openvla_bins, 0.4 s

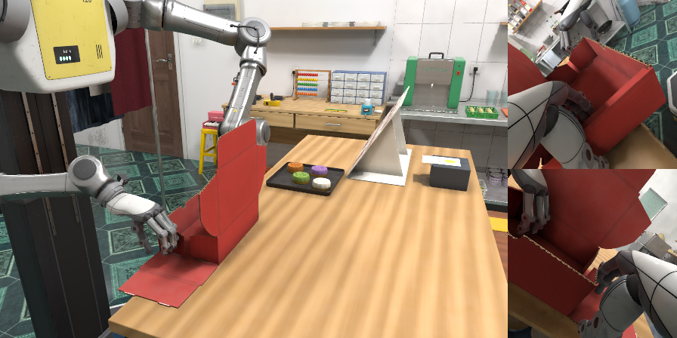R -218 179 905, 30 93 21, 86 -17 -47, 50, tips 13 18 134, 25 83 135, 6 84 135, -11 85 131. L -42 127 1071, 10 94 32, 47 -33 82, 66, tips 12 -10 134, 25 -92 135, 6 -91 135, -12 -92 131. Base. Camera 1366, -1 -94 -35

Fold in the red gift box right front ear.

131 107 151 142 117 158 124 128 128 128 128 129 129 128 128 128 128 128 128 128 128 128 128 128 128 157 128 128 128 128 128 128 128 128 128 128 128 128 128 128 128
